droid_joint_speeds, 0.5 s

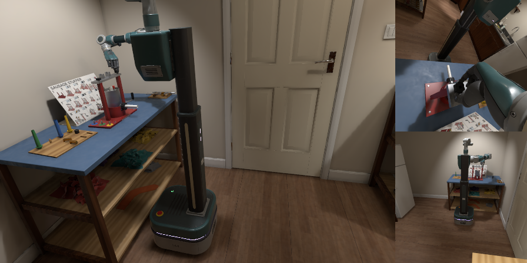R joints 98 48 -103 56 126 -113 -130, 532 -330 1063, 0 1 -100, -79 61 1, 16, tips 15 24 124, 15 68 125, 7 43 74, -10 40 66, -21 39 59. Torso joints 741. Base. Camera -496 1119 1349, 28 -86 -43, -96 -27 -7

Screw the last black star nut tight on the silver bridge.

[0.01, 0.16, -0.01, 0.11, 0.17, 0.28, 0.50, 1.00, 0.000, 0.022, -0.005, 0.003, -0.011, -0.004, 0.000, 0.000, -0.008, 0.000, 0.001, -0.008, 0.001, 0.003, -0.008, 0.004, 0.000, 0.000, 0.000]
